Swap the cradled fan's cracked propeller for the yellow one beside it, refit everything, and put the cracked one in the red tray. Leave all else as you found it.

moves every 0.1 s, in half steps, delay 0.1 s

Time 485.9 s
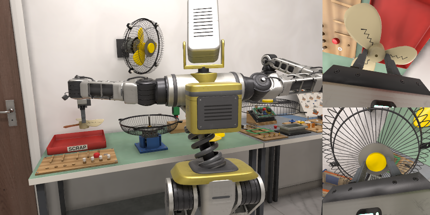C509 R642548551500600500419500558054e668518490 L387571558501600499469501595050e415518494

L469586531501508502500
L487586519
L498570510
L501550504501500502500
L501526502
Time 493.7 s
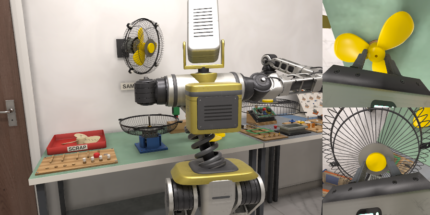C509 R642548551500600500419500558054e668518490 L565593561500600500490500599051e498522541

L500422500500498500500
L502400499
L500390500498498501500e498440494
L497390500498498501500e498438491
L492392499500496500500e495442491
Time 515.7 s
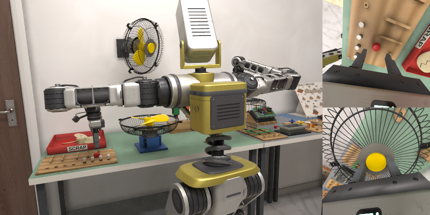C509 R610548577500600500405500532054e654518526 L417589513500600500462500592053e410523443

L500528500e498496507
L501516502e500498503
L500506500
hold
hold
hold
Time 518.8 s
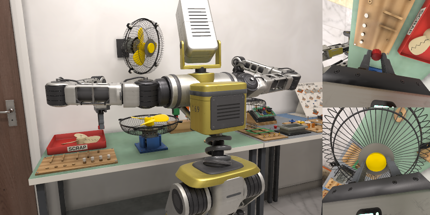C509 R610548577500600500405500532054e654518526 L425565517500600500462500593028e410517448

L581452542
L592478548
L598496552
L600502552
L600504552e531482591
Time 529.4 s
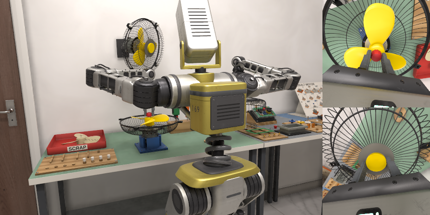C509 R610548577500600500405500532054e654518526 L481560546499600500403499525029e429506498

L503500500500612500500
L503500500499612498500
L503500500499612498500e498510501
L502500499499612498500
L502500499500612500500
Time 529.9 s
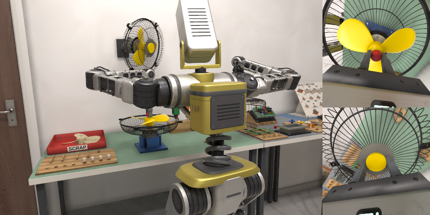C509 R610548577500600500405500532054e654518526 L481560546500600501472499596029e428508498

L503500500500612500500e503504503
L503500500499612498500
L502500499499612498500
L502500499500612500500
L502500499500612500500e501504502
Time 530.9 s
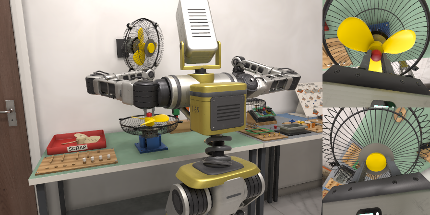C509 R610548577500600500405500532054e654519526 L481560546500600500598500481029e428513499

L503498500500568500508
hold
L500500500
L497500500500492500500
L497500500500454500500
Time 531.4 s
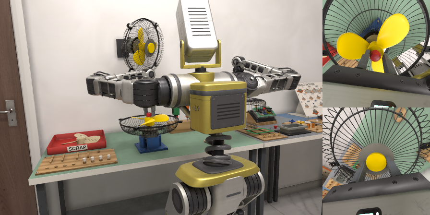C509 R610548577500600500405500532054e654518526 L481560546500600500584500446037e428514499

L500500500500412500500e500488497
L500500500500392500500
L500500500500388500500
L500500500500388500500
L500500500500388500500e497492497
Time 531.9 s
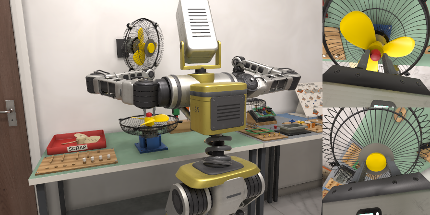C509 R610548577500600500405500532054e654519526 L481560546500600500597500524037e428512499

L500500500500388500500
L499500498501388502500
L499502498501388502500e500488497
L500500500500388500500
L500498500500388500500
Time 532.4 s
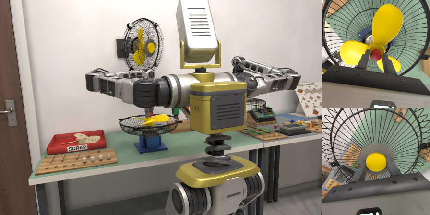C509 R610548577500600500405500532054e654518526 L481560546500600501530499596037e428510498

L500500500500388500500e502488499
L500500500500388500500
L500500500500388500500
L500500500500388500500e502488499
L500500500500388500500
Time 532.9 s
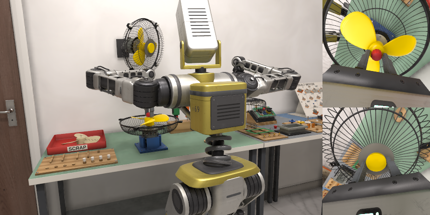C509 R610548577500600500405500532054e654518526 L481560546500600500433500575037e429508498

L500498500500388500500
L499500498500388500500e500490497
L499500498500388500500
L500500500500386500500e502484496
L500500500500386500500
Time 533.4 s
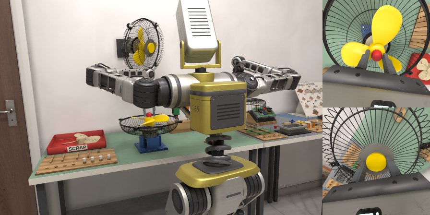C509 R610548577500600500405500532054e654518526 L481560546500600500402500482037e429505498

L500500500501388502500
L500500500501388502500e503484497
L500500500500388500500
L500500500502388499500
L500500500500388500500e502484496
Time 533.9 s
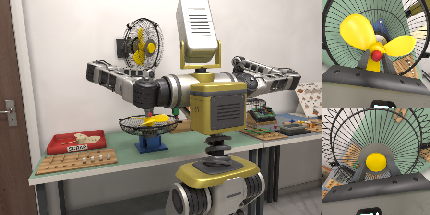C509 R610548577500600500405500532054e654518526 L481560546500600500475500403037e430500497

L499500498500388500500
L500498500500396500500
L499500498500434500500
L500500500501474502500
L500500500
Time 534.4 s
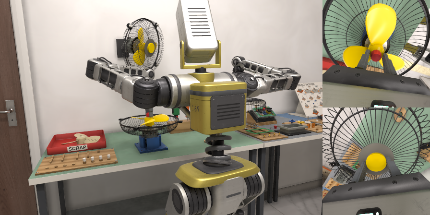C509 R610548577500600500405500532054e654518526 L481560546500600499544499410037e431498496

L500500500500500500463
hold
L500500500
hold
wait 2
L500500500500546500500
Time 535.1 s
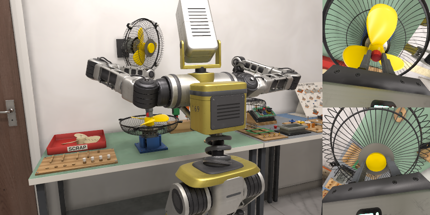C509 R610548577500600500405500532054e654518526 L481560546500600500545500410029e431498496

L500500500500592500500e498508501
L500500500499612498500
L500500500499612498500
L500500500499612498500
L500500500499612498500e498508501
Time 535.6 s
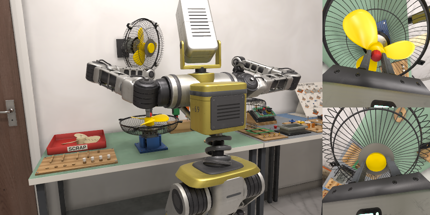C509 R610548577500600500405500532054e654518526 L481560546500600500454500411029e430502497

L500500500499612498500
L500500500500614500500
L500500500500614500500
L501500502500612500500
L501500502500612500500e500508503
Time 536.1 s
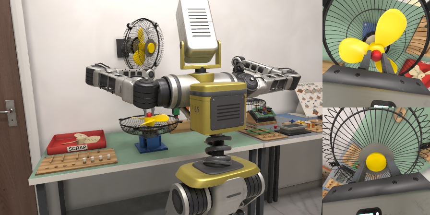C509 R610548577500600500405500532054e654518526 L481560546500600500401500484029e429504497

L501500502500612500500
L503500500500614500500
L503500500500614500500
L503500500500612500500e498508501
L501500502500612500500
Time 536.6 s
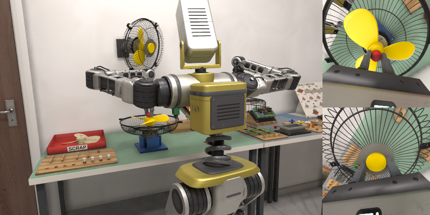C509 R610548577500600500405500532054e654518526 L481560546500600500443499582029e428508498

L501500502500614500500
L503500500500614500500e501506502
L502500499500612500500
L502498499500612500500
L502498499499612498500
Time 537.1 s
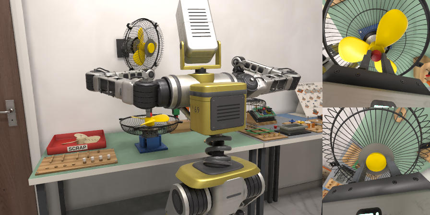C509 R610548577500600500405500532054e654519526 L481560546500600500541500591029e428511498

L503498500499614498500e498508501
L503498500500614500500
L502498499500612500500
L502498499499612498500e501502502
L502498499499614498500
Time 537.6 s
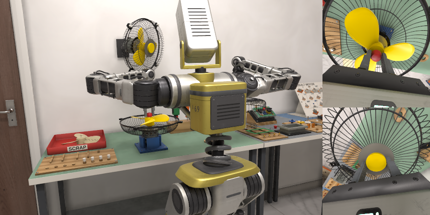C509 R610548577500600500405500532054e654518526 L481560547500600500598500521029e428513499

L502498499500614500500
L502498499500604500510
L502498499499566498508
L500500500499526498500
hold
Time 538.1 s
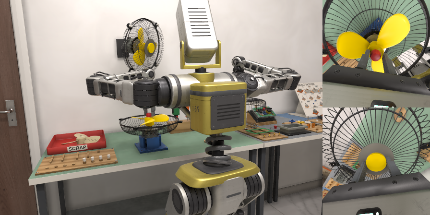C509 R610548577500600500405500532054e654518526 L481560546500600499583500444037e428514499

L500500500500492500500
L499500498501454502500e496492495
L499500498501412502500
L500500500500392500500
L500500500500388500500e502488499
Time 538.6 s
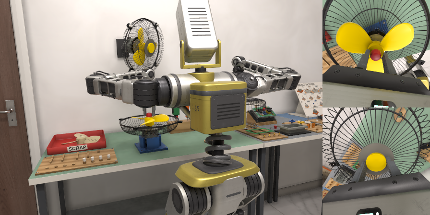C509 R610548577500600500405500532054e654518526 L481560546500600500600500492037e428513499

L500500500500388500500
L500498500500388500500
L500500500500388500500
L500500500501388502500e502486499
L500500500501388502500
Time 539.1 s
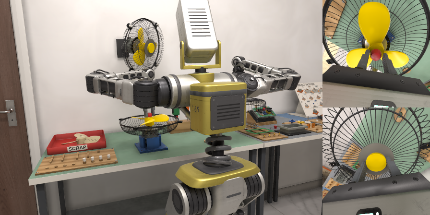C509 R610548577500600500405500532054e654518526 L481560546500600500566500575037e428512499

L500500500500388500500
L499500498500386500500
L499500498500386500500e500486497
L500500500500388500500
L500500500500388500500
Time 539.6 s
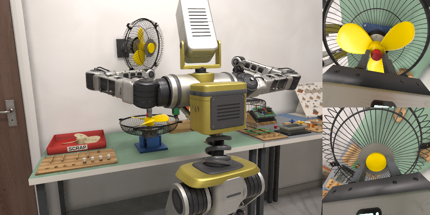C509 R610548577500600500405500532054e654518526 L481560546500600500460500592037e429508498

L500500500500388500500
L500500500500388500500e499488496
L500500500500388500500
L500500500500388500500
L500500500500388500500e503484497
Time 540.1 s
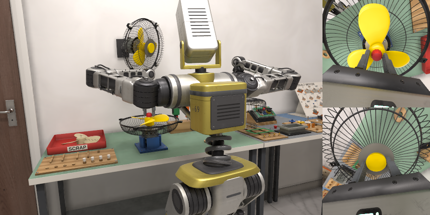C509 R610548577500600500405500532054e654518526 L481560546500600500403500523037e429506498

L500498500501388502500
L499498498501388502500
L500500500500388500500
L500500500500388500500e500488497
L500500500500388500500
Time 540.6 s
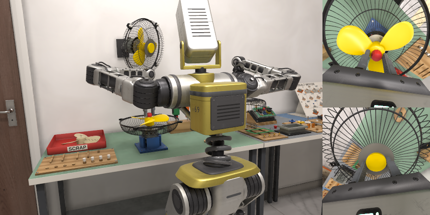C509 R610548577500600500405500532054e654518526 L481560546500600499430499429037e429503497

L499500498500388500500e505480496
L499500498502388499500
L500500500503388500500
L500500500500394500500
L500500500500432500500
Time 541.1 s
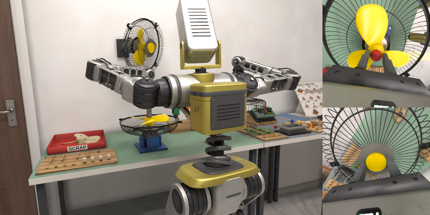C509 R610548577500600500405500532054e654518526 L481560546500600500533500406037e430498496

hold
hold
L500500500500500500463
hold
hold
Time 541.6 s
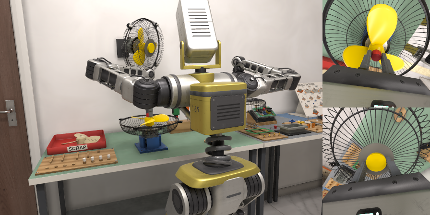C509 R610548577500600500405500532054e654518526 L481560547500600500544500410029e430498496

hold
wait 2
L500500500500546500500e500500500
L500500500500592500500
L500500500500612500500
L500500500500612500500
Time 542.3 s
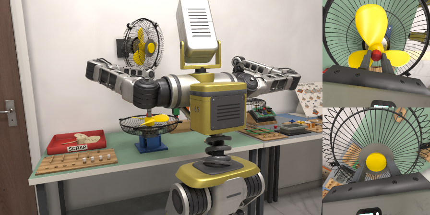C509 R610548577500600500405500532054e654518526 L481560546500600500502500400028e430499496

L500500500500612500500e496512501
L500500500500612500500
L500500500500612500500
L500500500500612500500e500510503
L501500502500612500500
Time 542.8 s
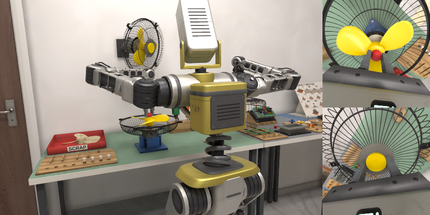C509 R610548577500600500405500532054e654518526 L481560546500600500416500446028e429503497

L501500502500612500500
L501500502500614500500
L501500502500614500500e500508503
L503500500500612500500
L503500500500612500500
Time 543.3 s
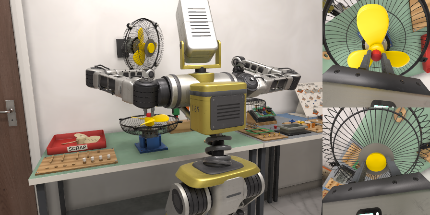C509 R610548577500600500405500532054e654518526 L481560546499600500415499553028e429507498

L503500500499612498500
L502500499499612498500e497510500
L502500499499614498500
L503500500499614498500
L503500500499612498500e503504503
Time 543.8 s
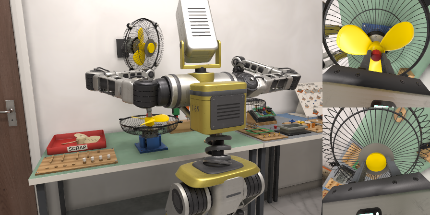C509 R610548577500600500405500532054e654518526 L481560547500600500502500600028e428510498

L503498497500612500500
L503498497500612500500
L502498499499612498500
L502498499499612498500e501504502
L502498499499614498500
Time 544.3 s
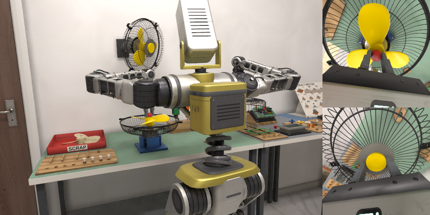C509 R610548577500600500405500532054e654518526 L481560547500600501581500559028e428512498

L502498499500614500500
L502498499500612500500
L502498499500612500500e504502505
L502498499500606500510
L502498499500568500508
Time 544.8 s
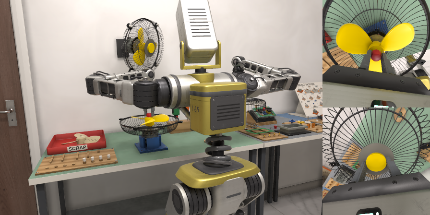C509 R610548577500600500405500532054e654518526 L481560547500600500592500461028e428514499

hold
hold
L500502500500492500500
L500500500500454500500
L499500498500412500500
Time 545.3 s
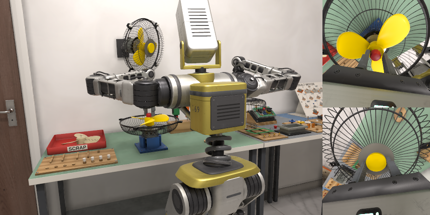C509 R610548577500600500405500532054e654518526 L481560546500600500585500448036e428514499

L499500498500392500500e497492497
L500500500500388500500
L500500500500388500500e502486499
L500500500500388500500
L498498501500388500500
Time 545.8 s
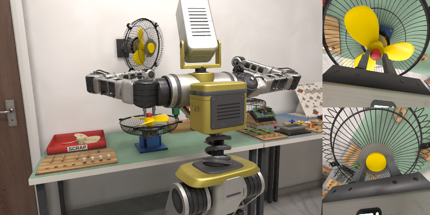C509 R610548577500600500405500532054e654518526 L481560546500600500591500542036e428512499

L498500501500388500500
L500500500500388500500e502486499
L500500500500388500500
L500500500500388500500
L499500498500388500500
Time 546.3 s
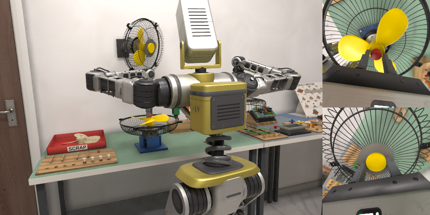C509 R610548577500600500405500532054e654518526 L481560547500600500511500599036e428510498

L500500500500388500500e502488499
L500500500500388500500
L500500500500388500500
L499500498500388500500e502490499
L500500500500388500500
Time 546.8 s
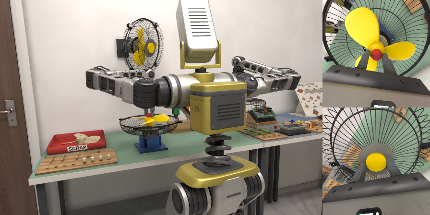C509 R610548577500600500405500532054e654518526 L481560546500600500420500560036e429508498

L500498500500388500500
L500500500500386500500e503484497
L500500500500386500500
L500500500500388500500
L500500500500388500500
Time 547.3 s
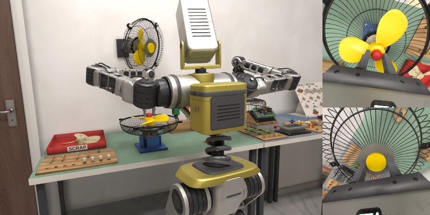C509 R610548577500600500405500532054e654519526 L481560546500600500407500462036e429504497

L500500500500388500500e503482497
L499500498500388500500
L499498498500388500500
L500500500500388500500
L500500500501388502500e506482498
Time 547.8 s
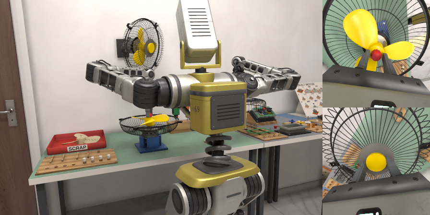C509 R610548577500600500405500532054e654518526 L481560546500600499484500401036e430501497

L500500500501396502500
L500498500500434500500
L500500500500474500500
hold
L500500500500500500463
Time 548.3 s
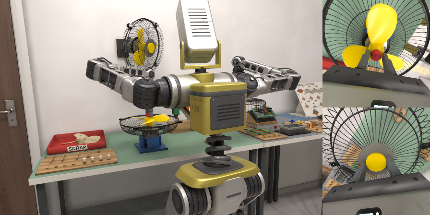C509 R610548577500600500405500532054e654518526 L481560546500600500544500410036e431498496

hold
hold
hold
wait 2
L499500498500546500500
L499500498500592500500e496510501
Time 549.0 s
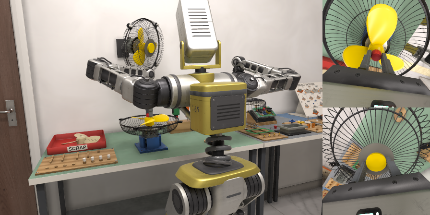C509 R610548577500600500405500532054e654518526 L481560547500600500541500409029e430499497

L500500500500610500500
L500500500500610500500
L500500500499612498500
L500500500499612498500e498510501
L500500500500610500500
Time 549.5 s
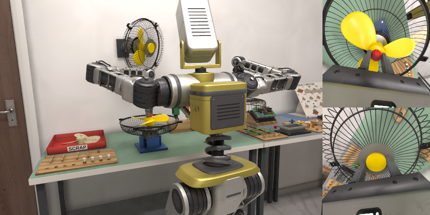C509 R610548577500600500405500532054e654518526 L481560546500600500445500417029e429502497

L500500500500610500500
L500500500500612500500
L501500502500612500500e500508503
L501500502500612500500
L501500502500612500500
